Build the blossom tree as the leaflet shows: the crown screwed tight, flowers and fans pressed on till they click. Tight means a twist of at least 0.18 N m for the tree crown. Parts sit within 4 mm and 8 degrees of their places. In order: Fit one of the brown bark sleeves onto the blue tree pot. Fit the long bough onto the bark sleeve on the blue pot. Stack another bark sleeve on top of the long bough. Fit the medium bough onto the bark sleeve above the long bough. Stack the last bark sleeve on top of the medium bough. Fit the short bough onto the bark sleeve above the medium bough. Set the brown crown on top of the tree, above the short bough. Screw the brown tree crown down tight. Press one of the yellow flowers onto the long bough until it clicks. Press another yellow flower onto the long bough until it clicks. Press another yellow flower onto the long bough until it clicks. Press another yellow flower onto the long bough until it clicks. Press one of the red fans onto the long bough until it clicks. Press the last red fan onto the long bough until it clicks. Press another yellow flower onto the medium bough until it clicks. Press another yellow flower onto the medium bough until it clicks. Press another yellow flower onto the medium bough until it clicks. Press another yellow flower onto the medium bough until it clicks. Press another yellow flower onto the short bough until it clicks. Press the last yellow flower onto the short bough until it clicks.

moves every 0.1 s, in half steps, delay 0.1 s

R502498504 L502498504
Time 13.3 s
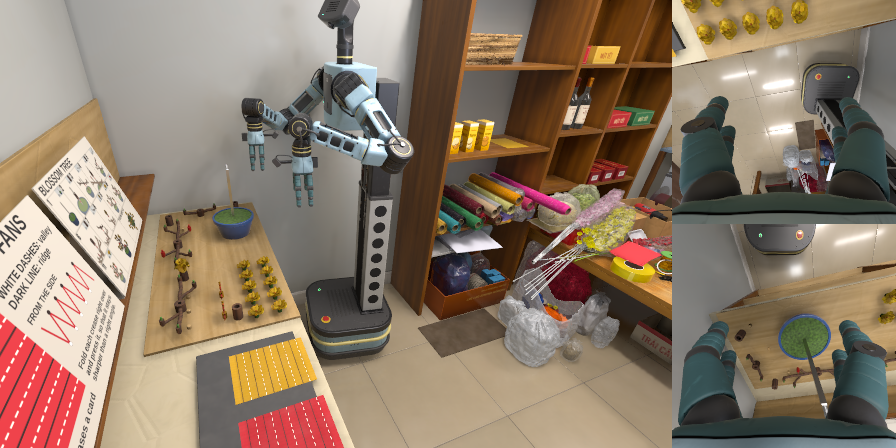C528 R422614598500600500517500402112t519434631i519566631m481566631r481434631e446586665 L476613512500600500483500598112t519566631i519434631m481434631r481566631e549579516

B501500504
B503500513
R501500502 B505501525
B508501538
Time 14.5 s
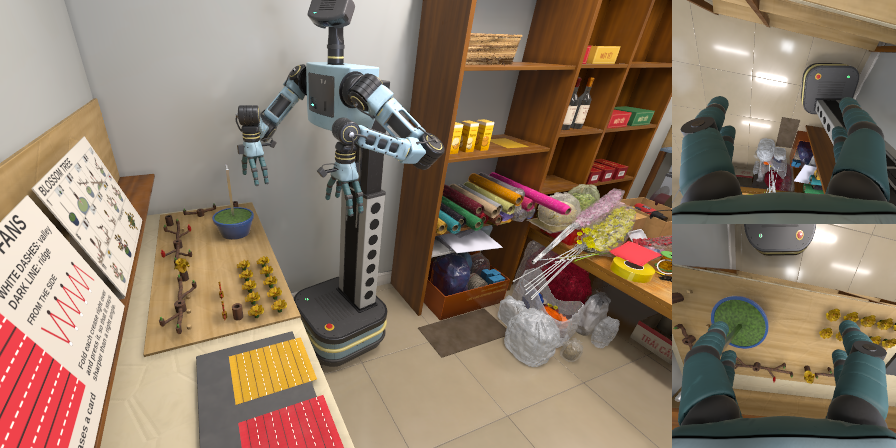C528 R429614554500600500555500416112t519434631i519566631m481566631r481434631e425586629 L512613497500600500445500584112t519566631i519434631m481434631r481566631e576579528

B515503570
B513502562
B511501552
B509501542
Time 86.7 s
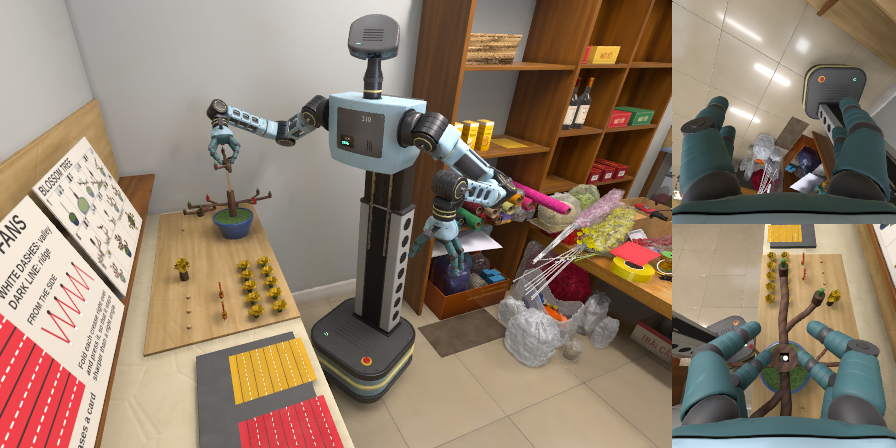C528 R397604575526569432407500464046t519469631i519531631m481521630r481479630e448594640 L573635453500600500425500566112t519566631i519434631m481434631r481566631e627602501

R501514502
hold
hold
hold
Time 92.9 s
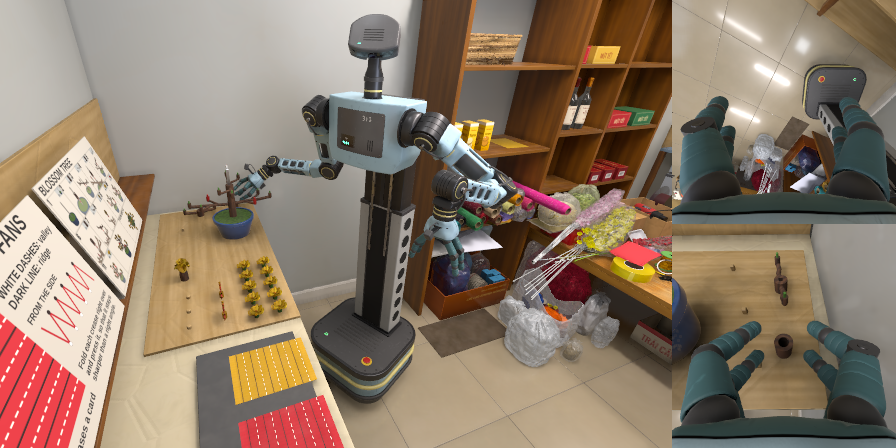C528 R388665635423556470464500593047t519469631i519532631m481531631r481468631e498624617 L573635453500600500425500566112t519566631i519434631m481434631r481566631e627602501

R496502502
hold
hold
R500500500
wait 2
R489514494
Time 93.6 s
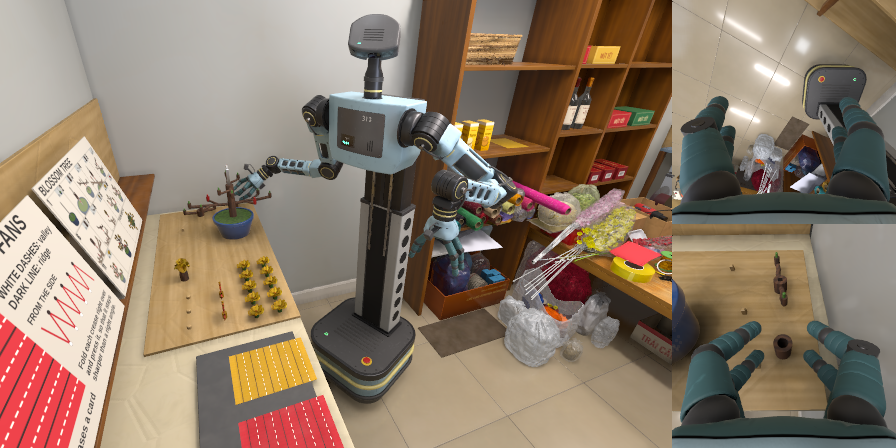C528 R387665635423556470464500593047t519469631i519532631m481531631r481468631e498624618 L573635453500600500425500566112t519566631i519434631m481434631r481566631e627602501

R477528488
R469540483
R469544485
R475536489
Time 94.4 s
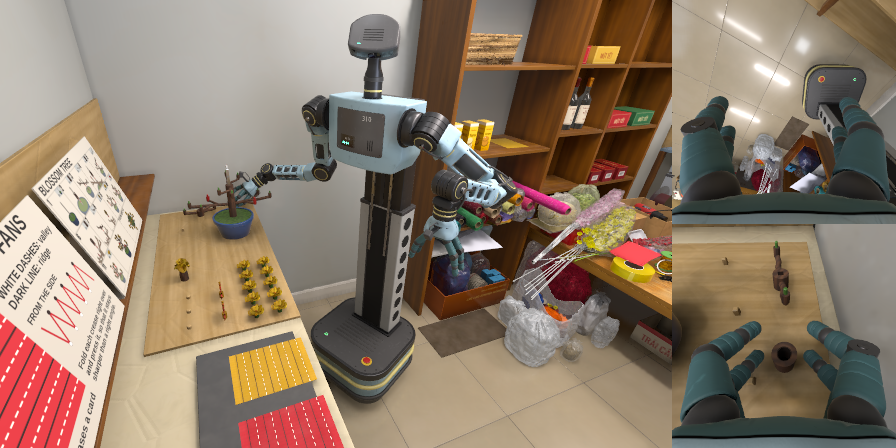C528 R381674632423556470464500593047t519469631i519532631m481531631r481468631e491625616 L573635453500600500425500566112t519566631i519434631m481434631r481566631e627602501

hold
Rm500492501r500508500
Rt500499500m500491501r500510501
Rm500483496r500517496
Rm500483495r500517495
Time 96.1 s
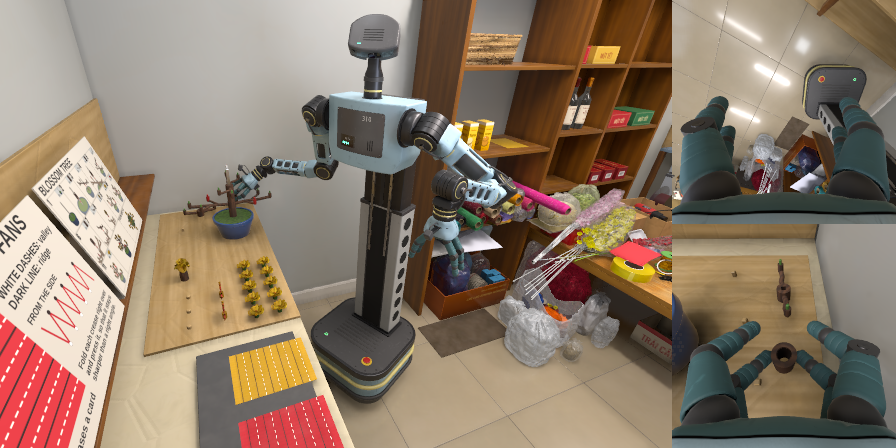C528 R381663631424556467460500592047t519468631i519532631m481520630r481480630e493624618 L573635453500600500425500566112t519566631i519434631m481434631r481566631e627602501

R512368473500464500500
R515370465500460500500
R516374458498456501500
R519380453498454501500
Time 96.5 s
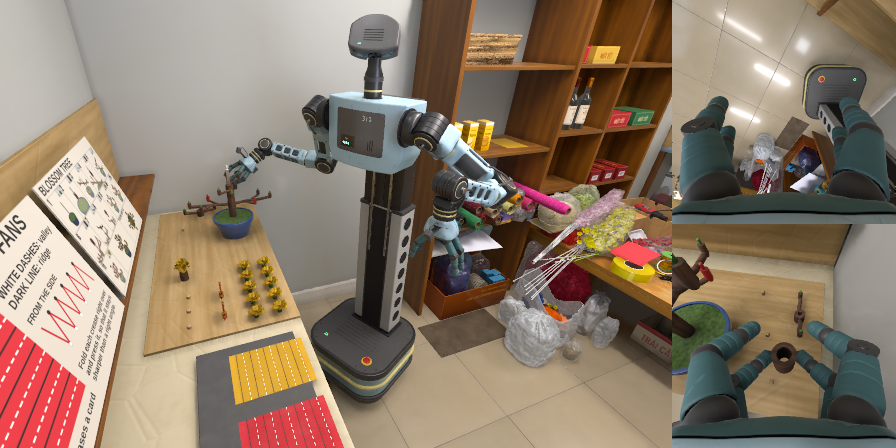C528 R384641627432556453443500582048t519468631i519532631m481520630r481480630e493620627 L573635453500600500425500566112t519566631i519434631m481434631r481566631e627602501

R521384447498454501500
R522388445500454500500
R523392438498452501500
R525396432498452501500
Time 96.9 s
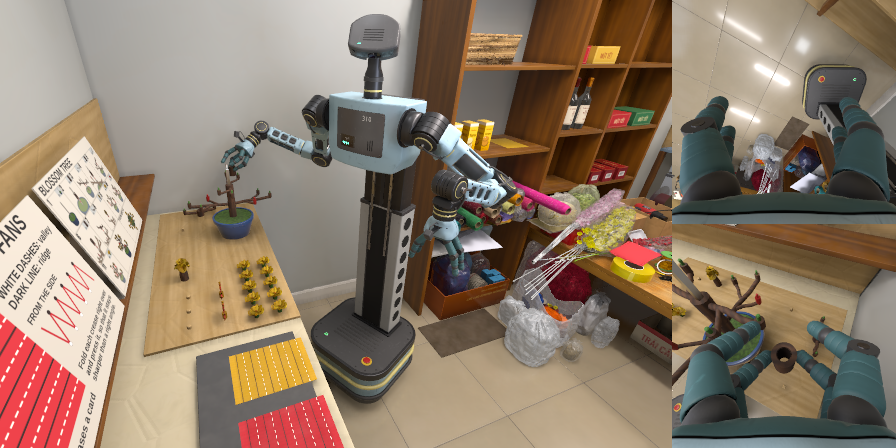C528 R387622618445556438425500566048t519468631i519532631m481520630r481480630e489615635 L573635453500600500425500566112t519566631i519434631m481434631r481566631e627602501

R526400425498452501500
R526404419499454498500
R526408410499456498500
R524416400498458501500
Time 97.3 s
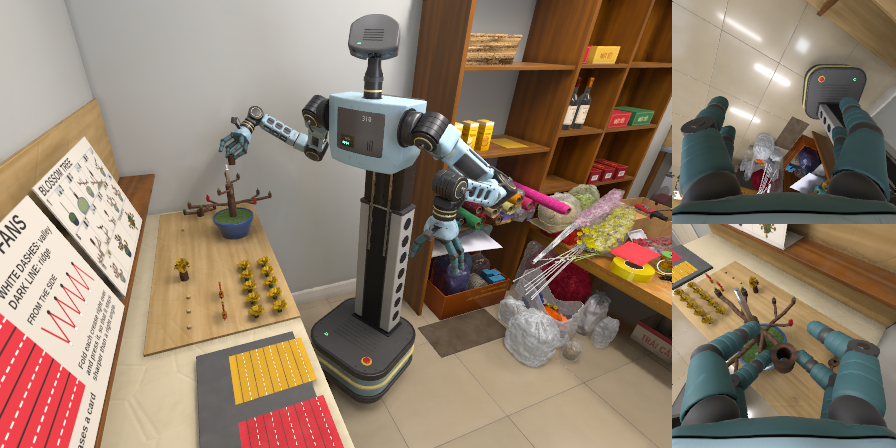C528 R392606605464556426410500544048t519468631i519532631m481520630r481480630e481610640 L573635453500600500425500566112t519566631i519434631m481434631r481566631e627602501

R523430387498460501500
R519446378498464501500
R511472386498470501500
R503496403498478501500
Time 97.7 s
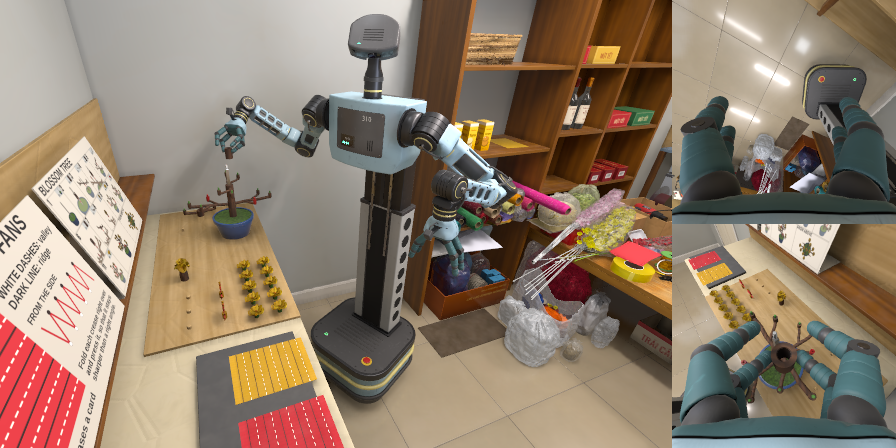C528 R395595586481556420403500524048t519468631i519532631m481520630r481480630e470606642 L573635453500600500425500566112t519566631i519434631m481434631r481566631e627602501

R499506437
hold
R500500491
hold
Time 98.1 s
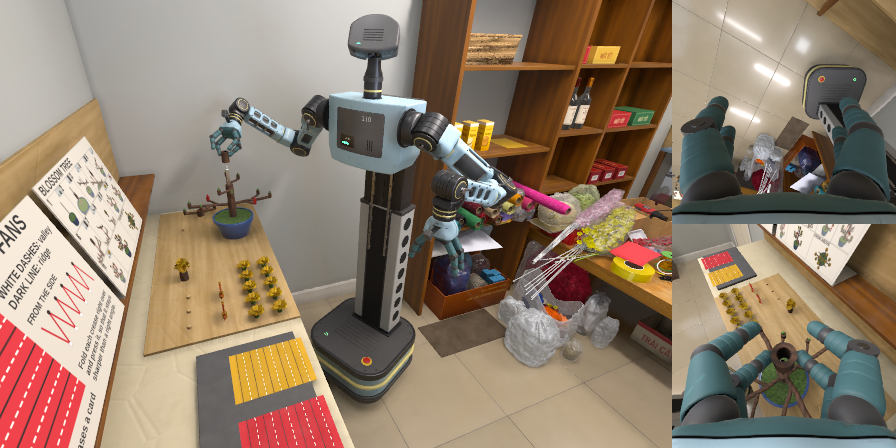C528 R395596576486556418401500516048t519468631i519532631m481520630r481480630e464605641 L573635453500600500425500566112t519566631i519434631m481434631r481566631e627602501

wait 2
R502500499
R502502499
R504504498
R503506497
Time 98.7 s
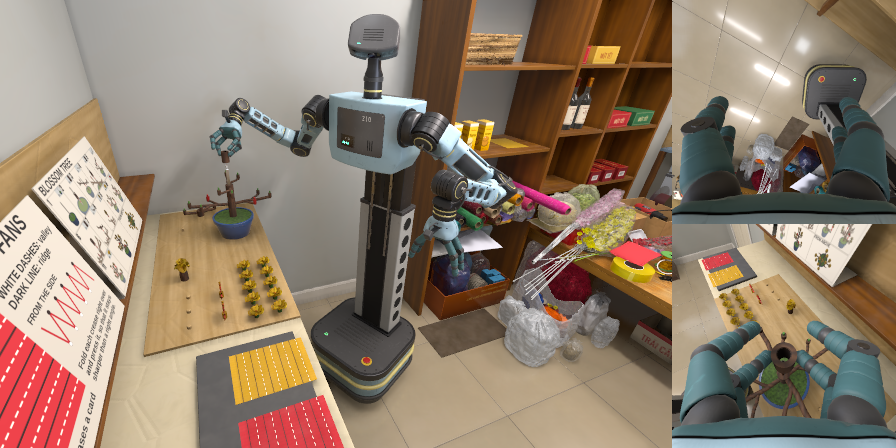C528 R395596576486555418401500516048t519468631i519532631m481520630r481480630e465605641 L573635453500600500425500566112t519566631i519434631m481434631r481566631e627602501

R503508497
R502510499
R502512499
R503514501
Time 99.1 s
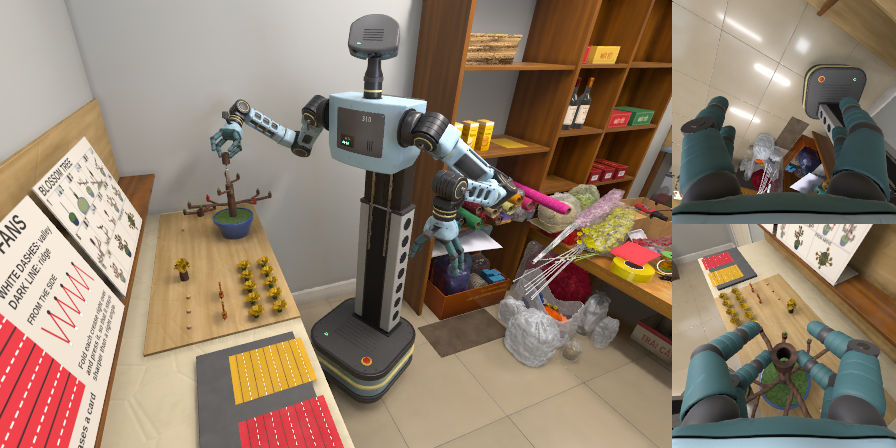C528 R396597575486555418401500516048t519468631i519532631m481520630r481480630e465606641 L573635453500600500425500566112t519566631i519434631m481434631r481566631e627602501

R502512499
hold
R500502500
hold
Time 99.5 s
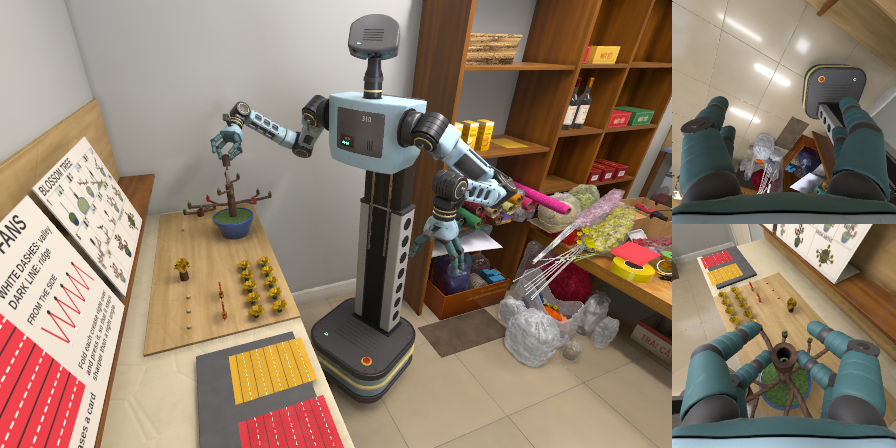C528 R396599575486555418401500516048t519468631i519532631m481520630r481480630e466607640 L573635453500600500425500566112t519566631i519434631m481434631r481566631e627602501

hold
R503522501
R503546501
R503566501e528512499
R501570502
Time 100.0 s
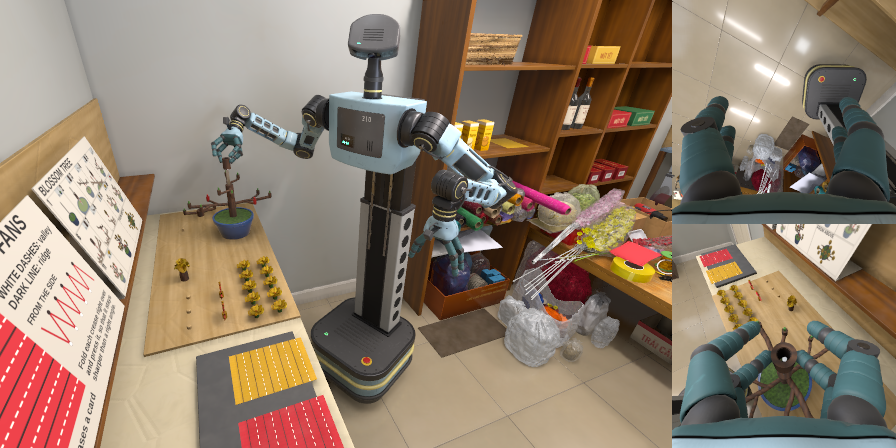C528 R396603575486555418401500516048t519468631i519532631m481520630r481480630e468608640 L573635453500600500425500566112t519566631i519434631m481434631r481566631e627602501

R501572502
R501570502
R501554502
R501538502502500499500
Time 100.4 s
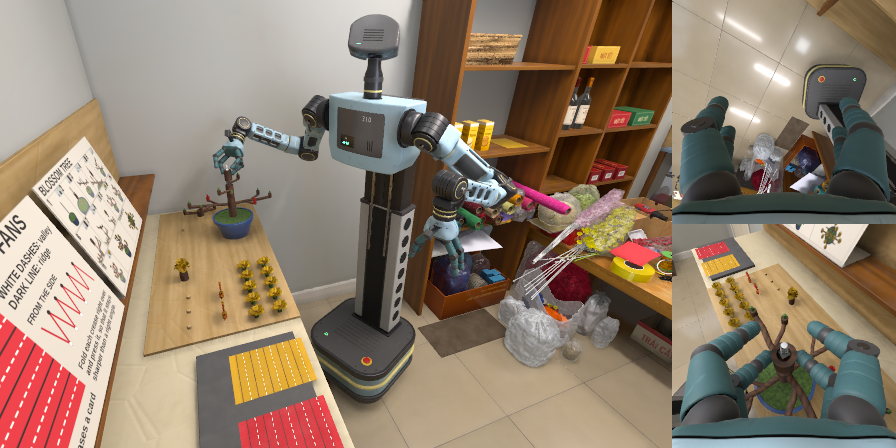C528 R396615575486555418401500516048t519468631i519532631m481520630r481480630e472610639 L573635453500600500425500566112t519566631i519434631m481434631r481566631e627602501

R501518502
hold
hold
hold
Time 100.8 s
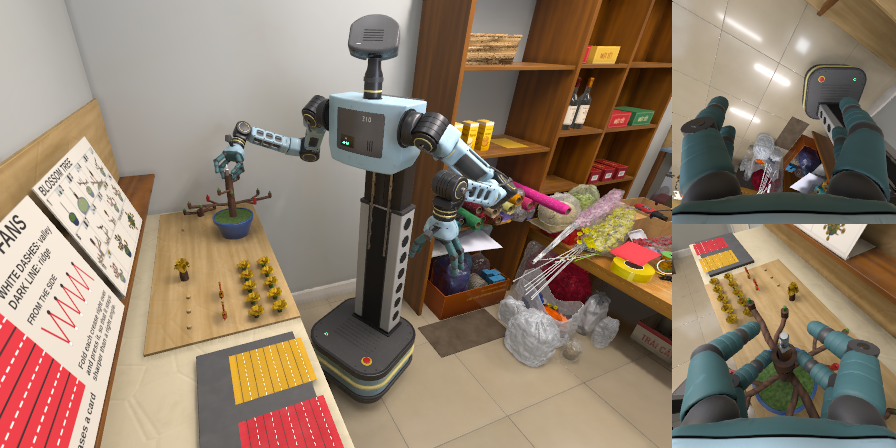C528 R396619575487556418401500516048t519468631i519532631m481520630r481480630e474611639 L573635453500600500425500566112t519566631i519434631m481434631r481566631e627602501

Rm500488496r500512496
Rm500496499r500504499
Rt500499500i500501500m500501500r500499500
R502498504m500502500r500498500
R504490514t500501500i500499500
R504480529i500499500
R502464549500502500500
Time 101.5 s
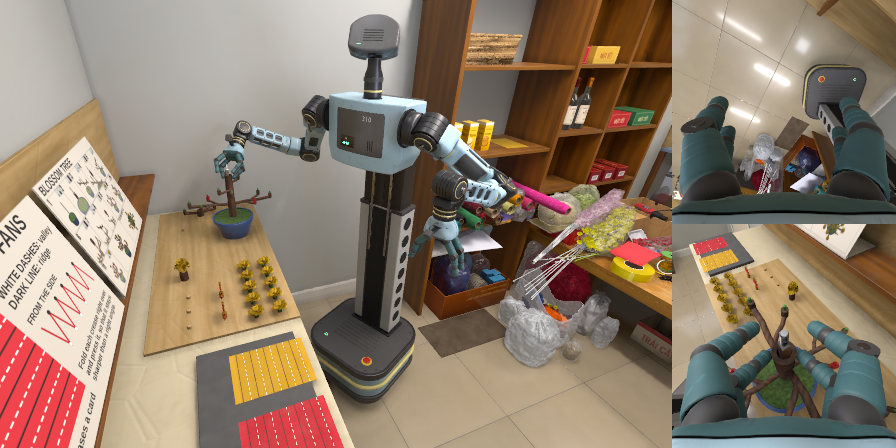C528 R396618577487556418401500516048t519468631i519532631m481522630r481478630e474611639 L573635453500600500425500566112t519566631i519434631m481434631r481566631e627602501

R497450567502506499500m500501500r500499500
R471442578504514500500m500508500r500492500
R445444583506522499500m500508500
R418466582508528499500m500507501r500493501
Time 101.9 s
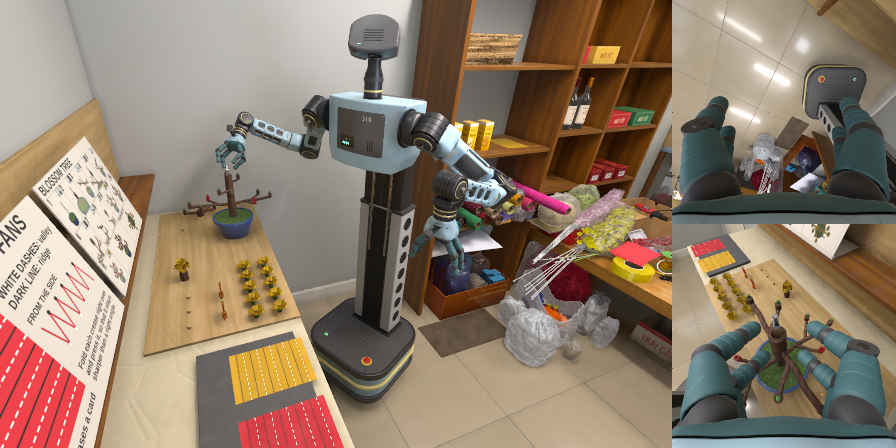C528 R394610588483557420402500521047t519469631i519532631m481526630r481474630e474609641 L573635453500600500425500566112t519566631i519434631m481434631r481566631e627602501

R406492578509534496500m500504501
R402526571511536495500
R408550564514540496500r500499500
R417568556514542496500
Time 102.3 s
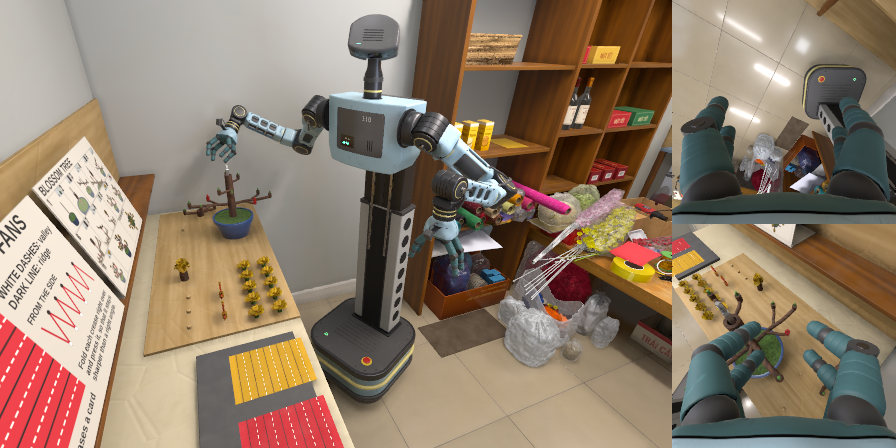C528 R379610601471561427408501538046t519469631i519531631m481531631r481469631e467604643 L573635453500600500425500566112t519566631i519434631m481434631r481566631e627602501

R423580549514544496500e493498499
R432590543513544494500
R436596539513544494500
R441602535512544493500
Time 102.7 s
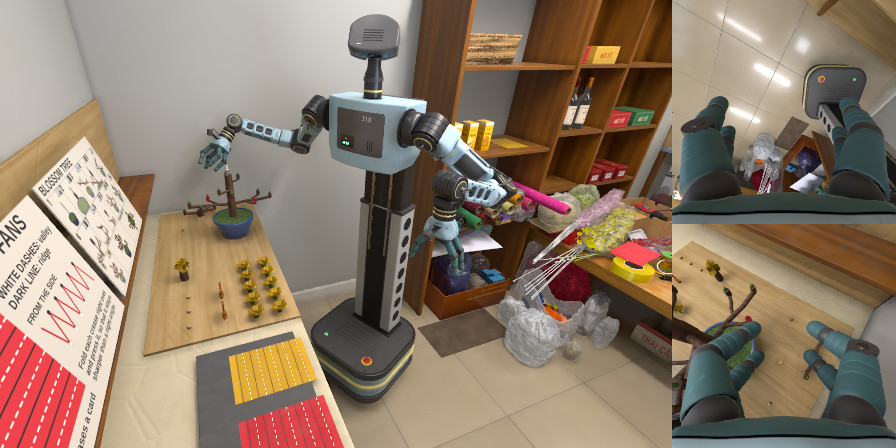C528 R366623609457567440419501559046t519469631i519531631m481531631r481469631e464603643 L573635453500600500425500566112t519566631i519434631m481434631r481566631e627602501

R444608531510542493500
R447612528510542493500
R450618526510540493500
R453622523510538493500
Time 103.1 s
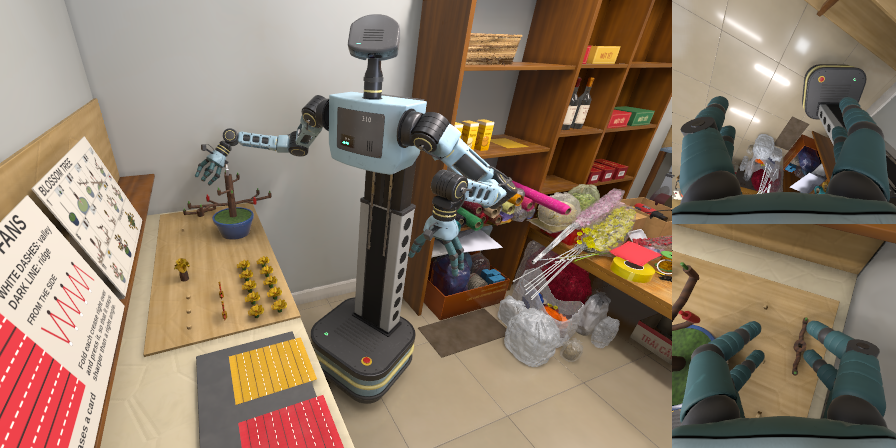C528 R356641615448572454435501576046t519469631i519531631m481531631r481469631e461605640 L573635453500600500425500566112t519566631i519434631m481434631r481566631e627602501

R456622519508534494500
R464610513507526495500
R473592508505518496500
R486560504
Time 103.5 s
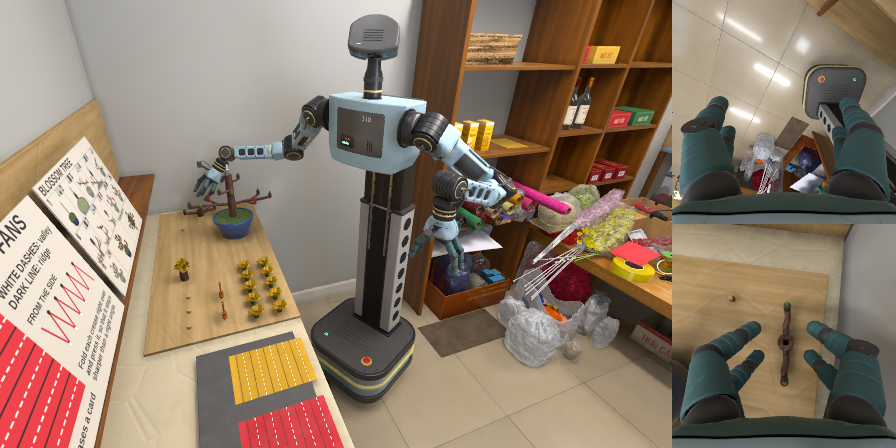C528 R349661618444576466449501586046t519469631i519531631m481531631r481469631e456608634 L573635453500600500425500566112t519566631i519434631m481434631r481566631e627602501

R494530501504506498500
R500510500
hold
hold
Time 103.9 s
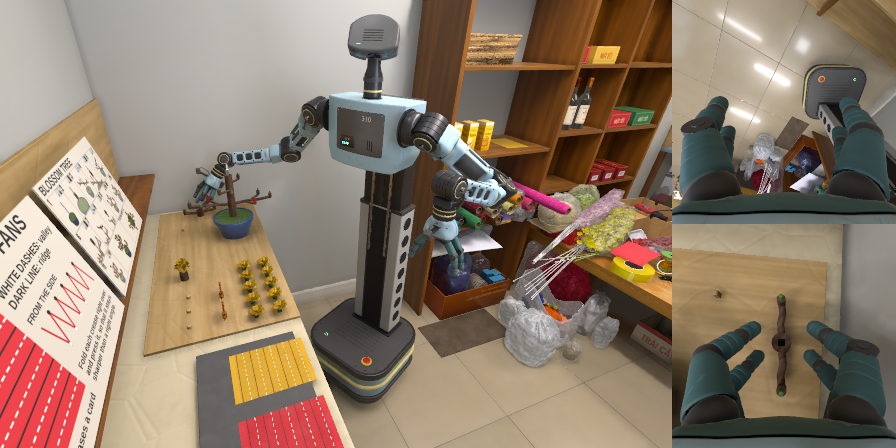C528 R347666619444577469452500588046t519469631i519531631m481531631r481469631e453609630 L573635453500600500425500566112t519566631i519434631m481434631r481566631e627602501

hold
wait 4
R494514492
R488532483499500503500
R482546479
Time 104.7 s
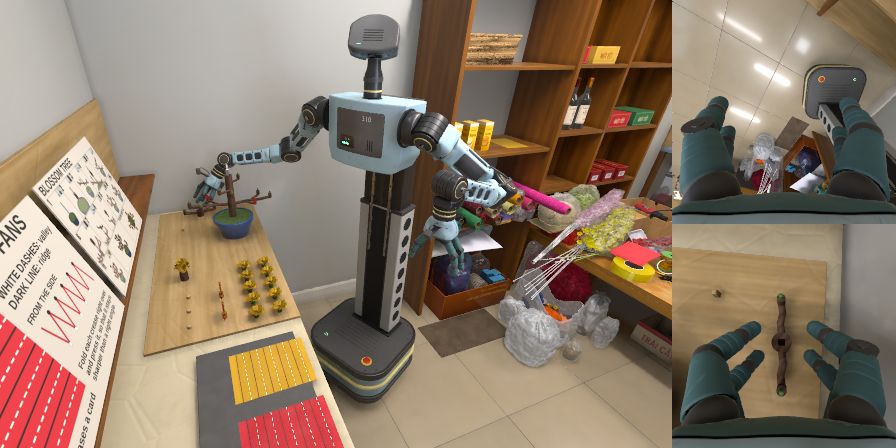C528 R347667618444577470452500588046t519469631i519531631m481531631r481469631e453609630 L573635453500600500425500566112t519566631i519434631m481434631r481566631e627602501

R481550482
R484538489500500500500
R490526493
hold
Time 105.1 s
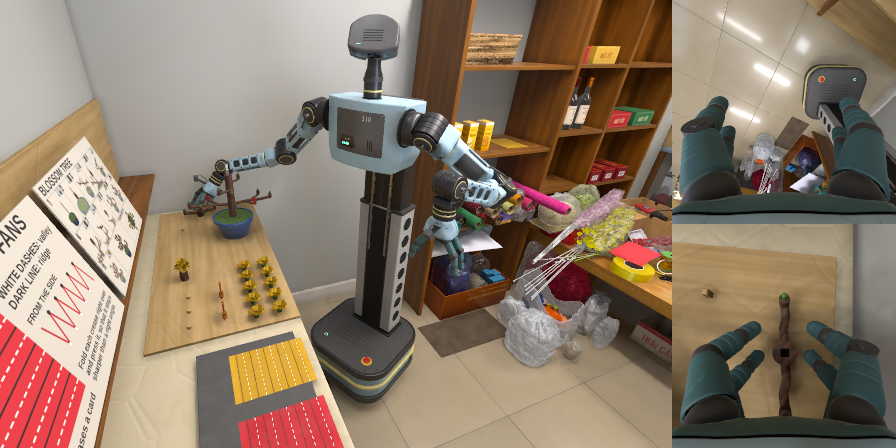C528 R344675615443576469452500588046t519469631i519531631m481531631r481469631e448610624 L573635453500600500425500566112t519566631i519434631m481434631r481566631e627602501

R500504500
hold
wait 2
Rm500489501r500511501
Rm500483496r500517496
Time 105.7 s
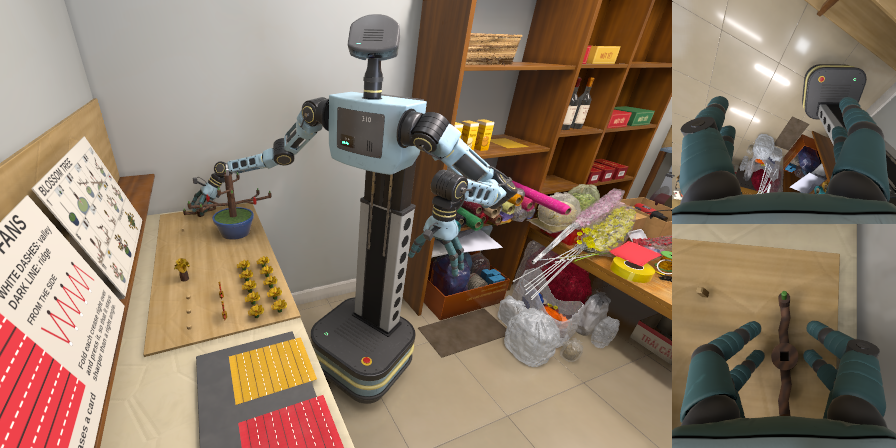C528 R343677615443576469452500588046t519469631i519531631m481531631r481469631e446610622 L573635453500600500425500566112t519566631i519434631m481434631r481566631e627602501

Rm500483496r500517496
Rm500483495r500517495
Rm500483494r500517494
hold
hold
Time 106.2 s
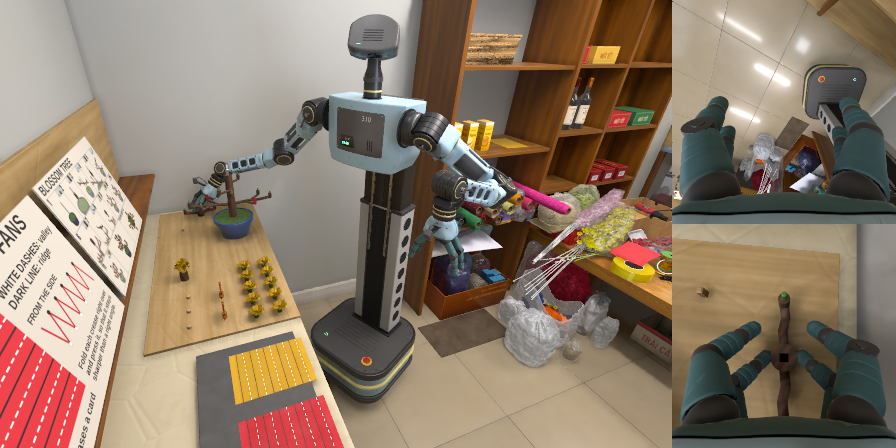C528 R343677615443576469452500588046t519469631i519531631m481521630r481479630e446610622 L573635453500600500425500566112t519566631i519434631m481434631r481566631e627602501

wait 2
R503484501
R503466501
R509436500e524490540
R515412500e534486553
R525390498
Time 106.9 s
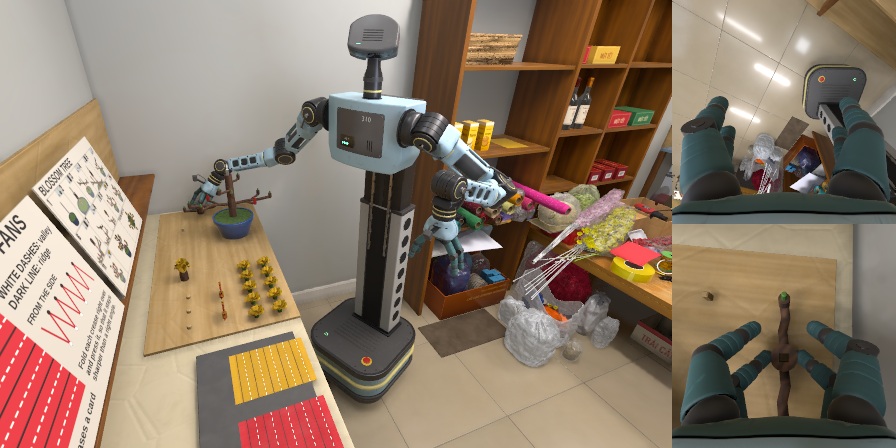C528 R343672615443576469453500588046t519469631i519531631m481521630r481479630e448609625 L572635453500600500425500566112t519566631i519434631m481434631r481566631e627602501

R533376496
R539366494
R541362495
R541362495
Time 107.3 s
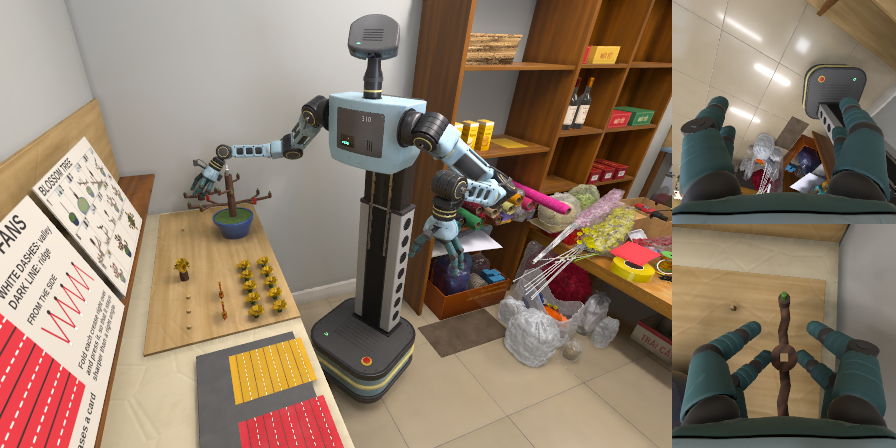C528 R348653615443576470453500588046t519469631i519531631m481521630r481479630e456607635 L573635453500600500425500566112t519566631i519434631m481434631r481566631e627602501

R541364495
R543364494
R543364494e509474526
R543364494e502472525
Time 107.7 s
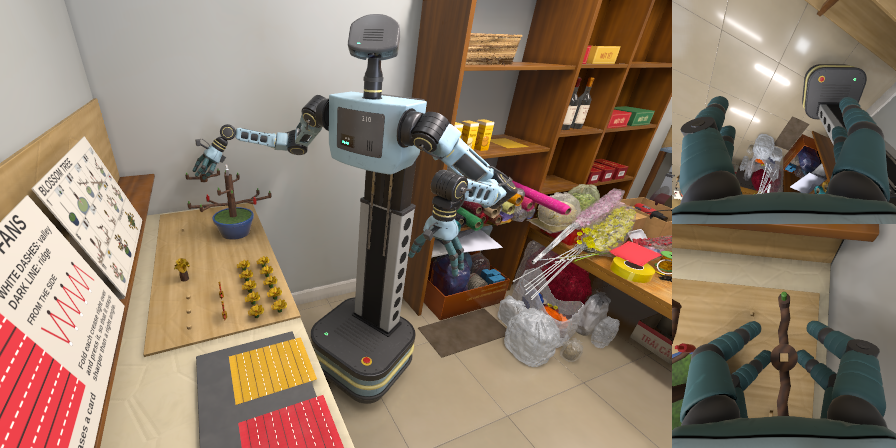C528 R355630614443576470453499588046t519469631i519531631m481521630r481479630e460603641 L573635453500600500425500566112t519566631i519434631m481434631r481566631e627602501

R543364494
R543364494
R543366494
R538382497
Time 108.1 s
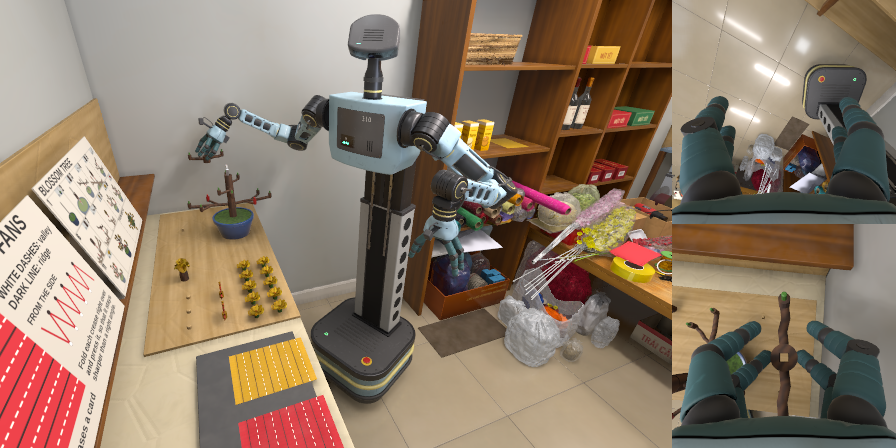C528 R362608613443576470453500588046t519469631i519531631m481521630r481479630e461599644 L573635453500600500425500566112t519566631i519434631m481434631r481566631e627602501

R531404497
R519438498
R510468498
hold
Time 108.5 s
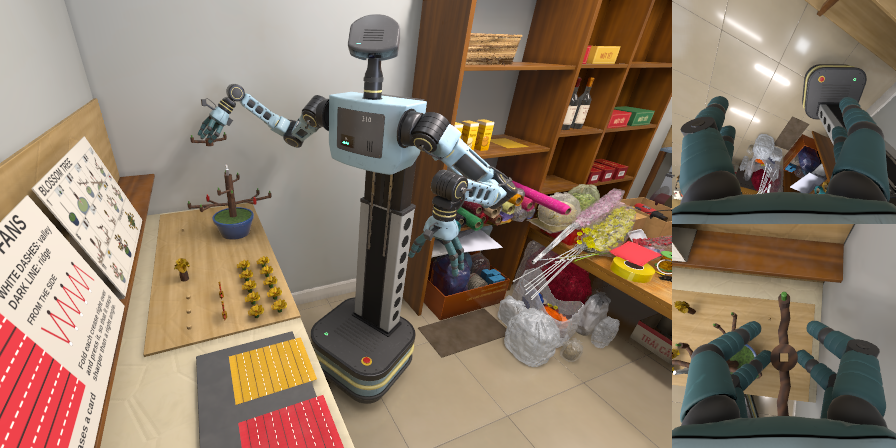C528 R367591612443576469453500588046t519469631i519531631m481521630r481479630e457596645 L573635453500600500425500566112t519566631i519434631m481434631r481566631e627602501

hold
hold
B501501500
B505505500
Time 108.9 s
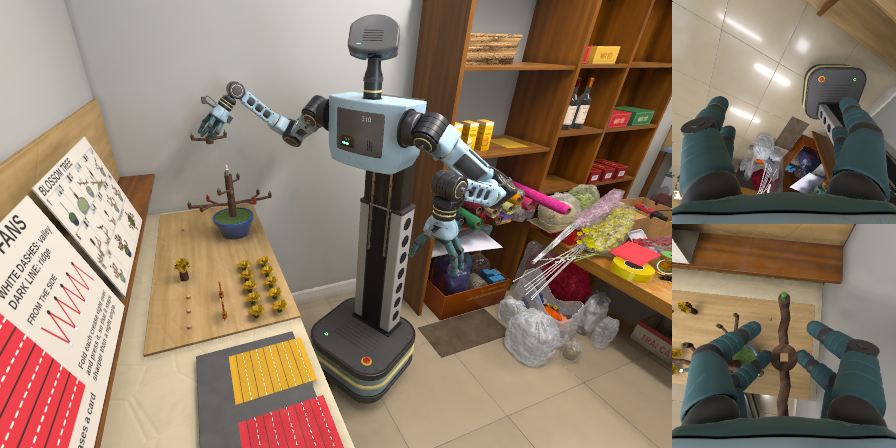C528 R368590612443576469452500588046t519469631i519531631m481521630r481479630e456595645 L573635453500600500425500566112t519566631i519434631m481434631r481566631e627602501

R502498499 B514513500
B525522500
B535531501
B541537501
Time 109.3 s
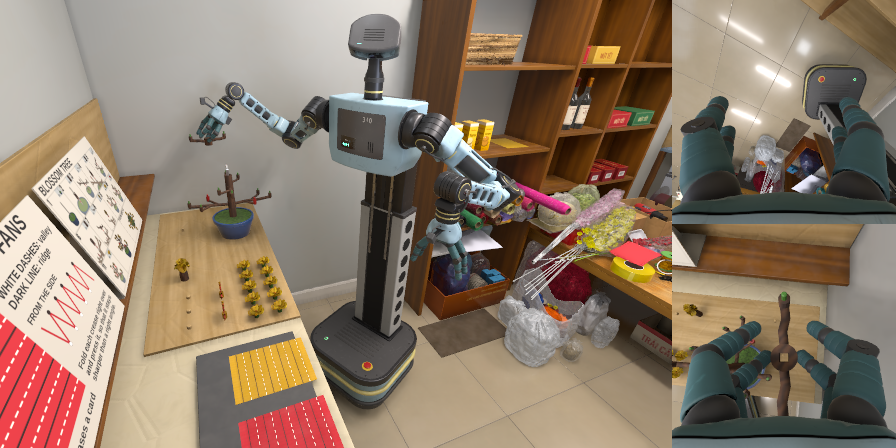C528 R368590604443576469452501588046t519469631i519531631m481521630r481479630e457595638 L573634444500600500425500566112t519566631i519434631m481434631r481566631e628602494

B546541501
B547543500
B546542500
B543538500
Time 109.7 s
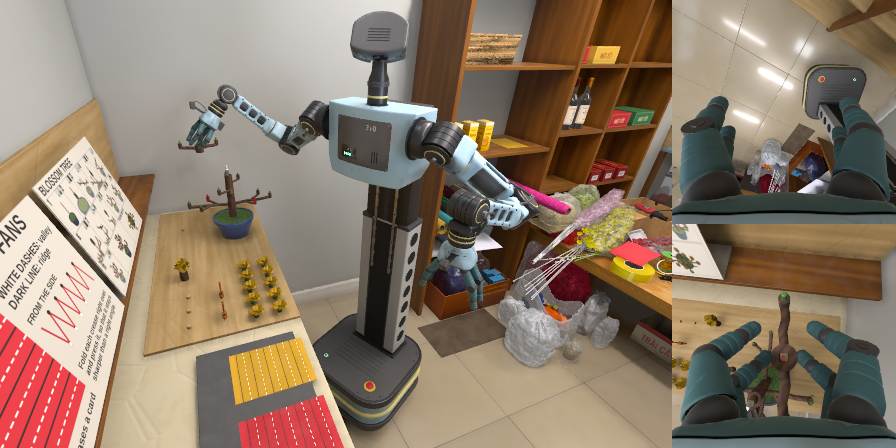C528 R368590576443576469452500588046t519469631i519531631m481521630r481479630e457595613 L574635417500600500424500566112t519566631i519434631m481434631r481566631e628602469

B537533501
B528526501
B518516500
B508507500
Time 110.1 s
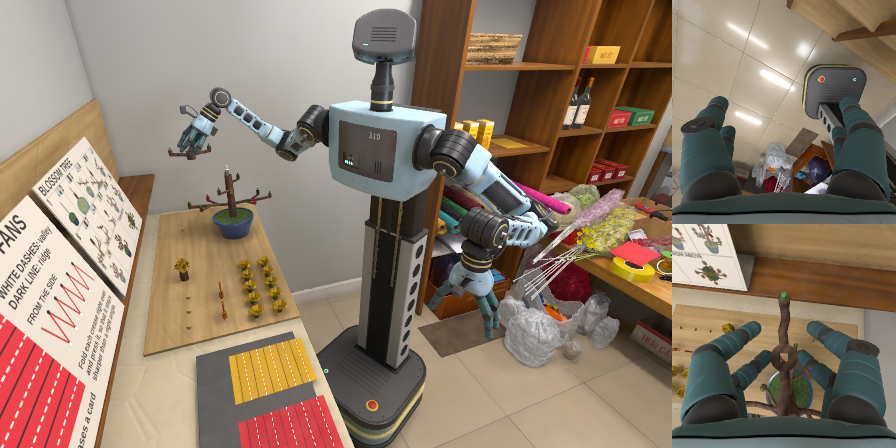C528 R369589555443576469452499588046t519469631i519531631m481521630r481479630e457595592 L574635397500600501424500565112t519566631i519434631m481434631r481566631e629602448

hold
hold
hold
hold
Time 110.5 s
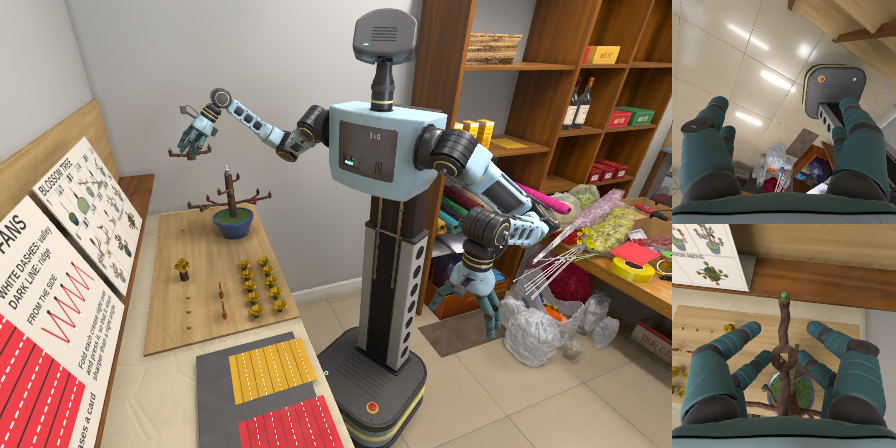C528 R369590556443576469452500588046t519469631i519531631m481521630r481479630e457595589 L574634398500600500424500565112t519566631i519434631m481434631r481566631e629602446

hold
hold
hold
hold
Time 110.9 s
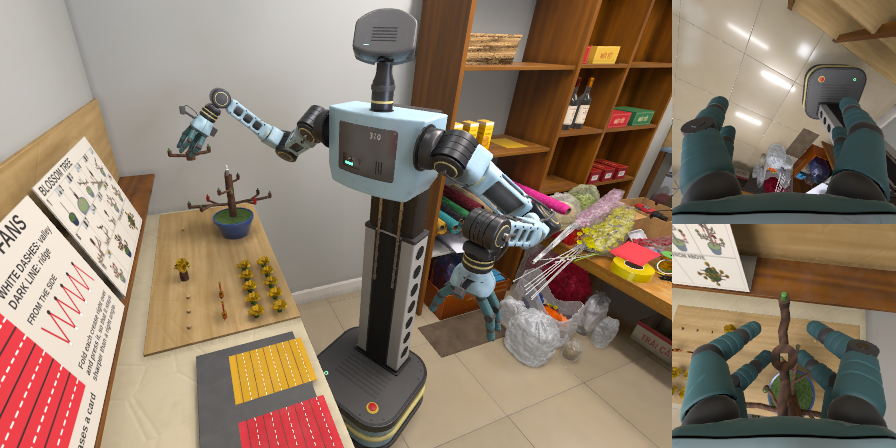C528 R369590555443576469452500588046t519469631i519531631m481521630r481479630e457595589 L574635397500600500424500565112t519566631i519434631m481434631r481566631e629602446

R511498510
R523496518500502500500
R542496532500504500500
R559494544500506500500
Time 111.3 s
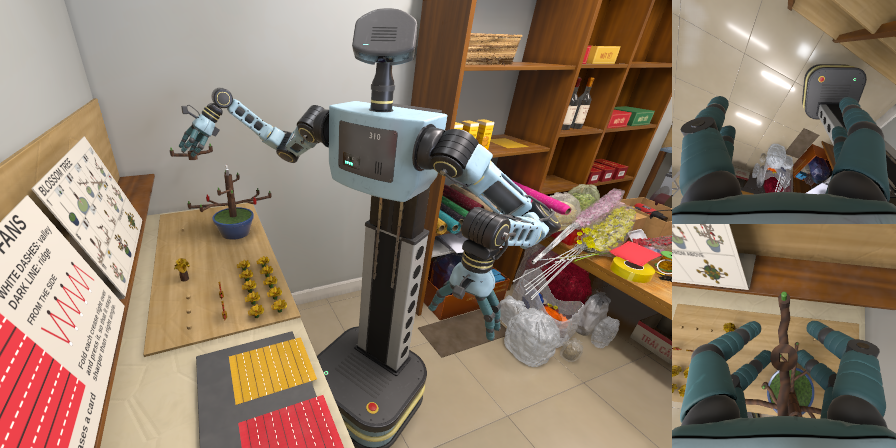C528 R371590557443576469453500588046t519469631i519531631m481521630r481479630e458596589 L574635397500600500424500565112t519566631i519434631m481434631r481566631e629602446

R577498560500510500500
R590504572499512498500
R595516576499514498500e584538498
R589532574501514497500e597530501
